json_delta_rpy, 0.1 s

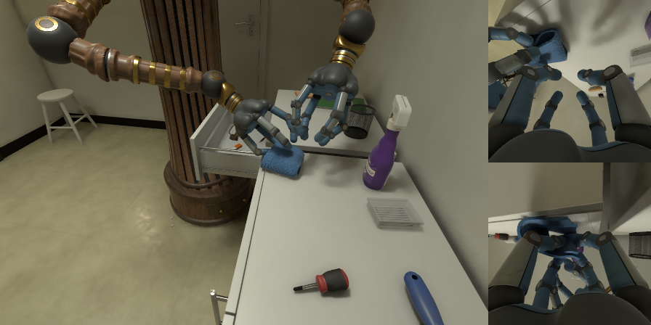R 766 -79 855, 78 38 -50, 0 79 61, 34, tips 0 -25 178, 25 0 178, 0 29 178, -25 0 178. L 844 -66 925, 20 -59 -78, 47 76 -44, 50, tips 0 35 179, 35 0 179, 0 -35 179, -35 0 179. Camera 1188 -504 1223, -67 45 -59, 56 83 -1

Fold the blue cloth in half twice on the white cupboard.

{"right": {"position": {"x": -1.1, "y": 1.1, "z": 0.0}, "middle": {"middle_x": 0.0, "middle_y": 0.4, "middle_z": 1.0}}, "left": {"position": {"x": 0.6, "y": 0.1, "z": 1.5}}}
